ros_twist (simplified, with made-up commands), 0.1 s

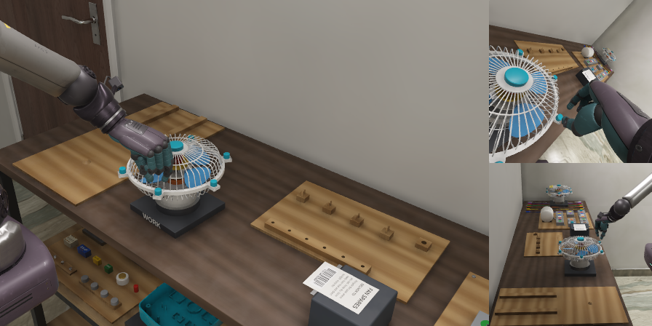R 387 -93 171, 6 -13 -99, 46 -88 14, 7, tips 15 31 124, 15 63 125, 6 43 74, -10 40 63, -21 39 59. Base. Camera -213 -782 751, 68 52 -52, 63 -78 3

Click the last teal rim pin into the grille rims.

twist: {linear: {x: 0.000, y: 0.000, z: 0.000}, angular: {x: 0.00, y: 0.00, z: 0.00}}
gripper: {position: 0.008}
thumb: {thumb_x: 0.000, thumb_y: 0.000, thumb_z: 0.000}
index: {index_x: 0.000, index_y: 0.000, index_z: 0.000}
middle: {middle_x: 0.000, middle_y: 0.000, middle_z: 0.000}
ring: {ring_x: 0.000, ring_y: -0.001, ring_z: 0.013}
little: {little_x: -0.001, little_y: -0.007, little_z: 0.012}
cmd_vel: {linear: {x: 0.000, y: 0.000}, angular: {z: 0.00}}
